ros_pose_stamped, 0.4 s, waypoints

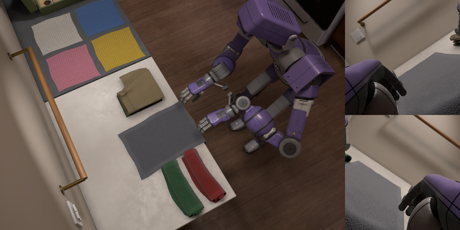R 504 -70 864, 47 3 -88, 88 0 47, 47, tips 15 16 124, 21 78 125, 4 77 125, -13 78 122. L 504 90 864, 47 -4 -88, -88 0 -47, 47, tips 15 -16 124, 21 -77 125, 4 -78 125, -12 -78 121. Base. Camera 958 632 2415, -20 -39 -90, -89 46 0
right_pose: {position: {x: 0.5040, y: -0.0697, z: 0.8638}, orientation: {x: 0.683, y: 0.688, z: 0.184, w: 0.161}}
right_gripper: {position: 0.0465}
right_thumb: {thumb_x: 0.0155, thumb_y: 0.0160, thumb_z: 0.1240}
right_index: {index_x: 0.0209, index_y: 0.0776, index_z: 0.1252}
right_middle: {middle_x: 0.0038, middle_y: 0.0775, middle_z: 0.1255}
right_ring: {ring_x: -0.0126, ring_y: 0.0776, ring_z: 0.1217}
left_pose: {position: {x: 0.5040, y: 0.0904, z: 0.8638}, orientation: {x: -0.682, y: 0.689, z: -0.185, w: 0.159}}
left_gripper: {position: 0.0466}
left_thumb: {thumb_x: 0.0149, thumb_y: -0.0159, thumb_z: 0.1242}
left_index: {index_x: 0.0208, index_y: -0.0774, index_z: 0.1254}
left_middle: {middle_x: 0.0040, middle_y: -0.0777, middle_z: 0.1252}
left_ring: {ring_x: -0.0123, ring_y: -0.0778, ring_z: 0.1214}
base: {forward: 0.0000, left: 0.0000, turn_left: 0.000}

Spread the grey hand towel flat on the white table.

right_pose: {position: {x: 0.6469, y: -0.0565, z: 0.8565}, orientation: {x: 0.707, y: 0.707, z: 0.027, w: 0.005}}
right_gripper: {position: 0.0470}
right_thumb: {thumb_x: 0.0153, thumb_y: 0.0154, thumb_z: 0.1244}
right_index: {index_x: 0.0208, index_y: 0.0781, index_z: 0.1257}
right_ring: {ring_x: -0.0129, ring_y: 0.0768, ring_z: 0.1214}
left_pose: {position: {x: 0.6470, y: 0.1020, z: 0.8569}, orientation: {x: -0.705, y: 0.709, z: -0.029, w: 0.004}}
left_thumb: {thumb_x: 0.0149, thumb_y: -0.0157, thumb_z: 0.1244}
left_index: {index_x: 0.0210, index_y: -0.0782, index_z: 0.1249}
left_middle: {middle_x: 0.0043, middle_y: -0.0784, middle_z: 0.1250}
